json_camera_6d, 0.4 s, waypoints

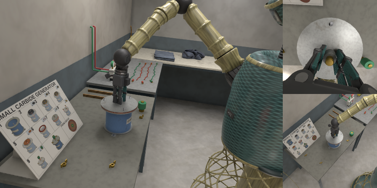R -119 27 1077, -10 90 42, 40 -35 85, 33. Camera 660, 10 -91 -41
{"arm": {"position": [-0.119, 0.027, 1.077], "rotation": [-0.911, -0.255, 0.325, 0.400, -0.347, 0.848], "gripper": 0.033}}

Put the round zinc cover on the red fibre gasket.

{"arm": {"position": [-0.118, 0.026, 1.077], "rotation": [-0.908, -0.257, 0.331, 0.406, -0.344, 0.846], "gripper": 0.000}}
